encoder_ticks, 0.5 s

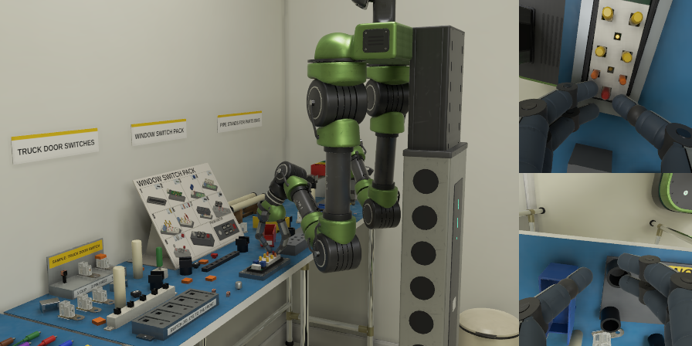R joints 48 -2 133 -18 -95 -158, 300 -519 95, 0 1 -100, -21 98 1, 24, tips 0 -21 146, 12 20 147, -12 20 147. L joints -43 -7 129 -28 -98 -141, 354 33 40, -9 4 -99, 99 13 -8, 12, tips 0 15 145, 12 -15 147, -12 -13 146. Torso joints 542. Base. Camera -423 1545 545, 47 -87 -16, -88 -48 -1
2599,2027,3566,1841,963,247,24,0,-21,146,12,20,147,-12,20,147,1563,1971,3514,1725,928,440,12,0,15,145,12,-15,147,-12,-13,146,542,0,0,2048

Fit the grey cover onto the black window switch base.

2599,2027,3566,1841,963,247,24,0,-21,146,12,20,147,-12,20,147,1507,2033,3500,1704,877,455,54,0,40,146,12,-39,147,-12,-38,146,542,0,0,2048
